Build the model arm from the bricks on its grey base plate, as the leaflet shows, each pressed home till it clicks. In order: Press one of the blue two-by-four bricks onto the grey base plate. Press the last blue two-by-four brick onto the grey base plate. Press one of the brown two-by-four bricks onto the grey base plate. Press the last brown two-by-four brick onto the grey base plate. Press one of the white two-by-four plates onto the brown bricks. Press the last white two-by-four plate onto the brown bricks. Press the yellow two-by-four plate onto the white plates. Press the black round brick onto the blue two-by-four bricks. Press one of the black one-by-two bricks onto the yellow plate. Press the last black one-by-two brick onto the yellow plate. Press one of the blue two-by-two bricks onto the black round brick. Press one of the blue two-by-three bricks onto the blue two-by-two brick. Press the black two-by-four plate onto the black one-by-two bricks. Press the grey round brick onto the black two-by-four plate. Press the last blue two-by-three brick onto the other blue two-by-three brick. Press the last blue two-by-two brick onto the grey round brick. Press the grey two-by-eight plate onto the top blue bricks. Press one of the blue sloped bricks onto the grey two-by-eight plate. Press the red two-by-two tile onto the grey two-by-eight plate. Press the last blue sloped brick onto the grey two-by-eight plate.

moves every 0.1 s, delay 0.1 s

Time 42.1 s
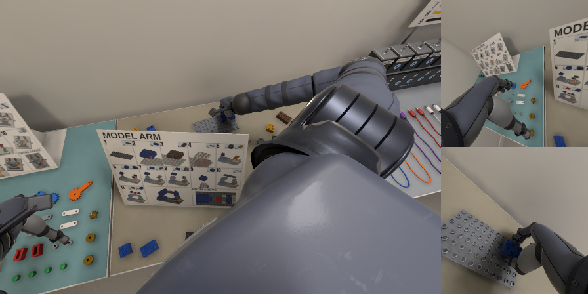C562 R507665376500600501468499595025t515528623i524567625m507568625r490543556l478542551e584577337 L406608261500600500573500431096t515512623i521394624m504394625r487393622l472396602e415618189 E454562

R500501501
R500501502
R500500502
R499500501
R499502501
hold
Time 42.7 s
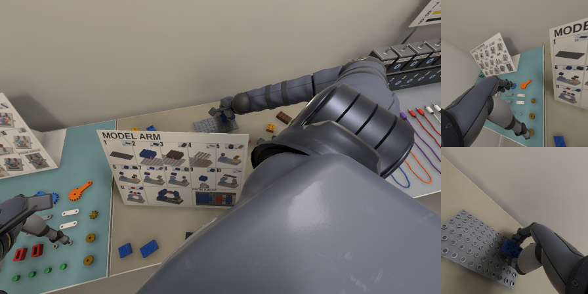C562 R507665376500600501468499595025t515528623i524567625m507568625r490543556l478542551e584576337 L406608261500600500573500431096t515512623i521394624m504394625r487393622l472396602e415618189 E454562

R500503500
hold
R499502500
R498501500
hold
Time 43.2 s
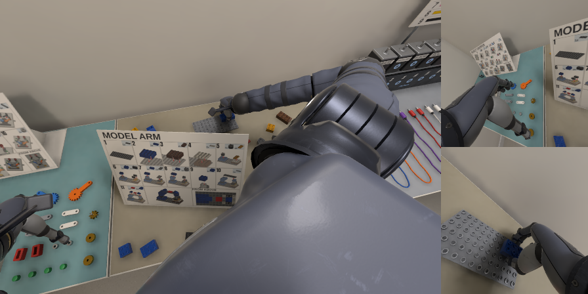C562 R506665376500600501468499595025t514528623i524567625m507568625r490543556l478542551e584577337 L406608261500600500573500431096t515512623i521394624m504394625r487393622l472396602e415618189 E454562

R498500501
hold
R499502501
hold
R500503500
